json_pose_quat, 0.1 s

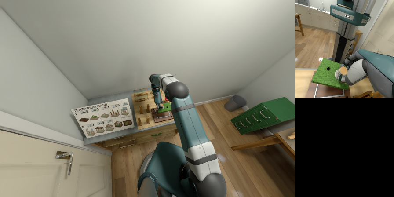R 430 304 1025, 13 -39 -91, -97 -24 -3, 21, tips 15 28 124, 23 64 125, 6 65 125. Base. Head 28 56. Camera 2 207 1756, 49 27 -83, 48 -88 0
{"arm": {"position": [0.430, 0.304, 1.025], "rotation": [0.115, 0.769, -0.604, 0.173], "gripper": 0.021, "thumb": [0.015, 0.028, 0.124], "index": [0.023, 0.064, 0.125], "middle": [0.006, 0.065, 0.125]}, "base": [0.000, 0.000, 0.000], "head": [0.496, 0.977]}

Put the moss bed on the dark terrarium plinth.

{"arm": {"position": [0.432, 0.305, 1.026], "rotation": [0.188, 0.651, -0.682, 0.275], "gripper": 0.006, "thumb": [0.017, 0.046, 0.119], "index": [0.022, 0.052, 0.122], "middle": [0.006, 0.058, 0.122]}, "base": [0.000, 0.000, -0.001], "head": [0.494, 0.977]}
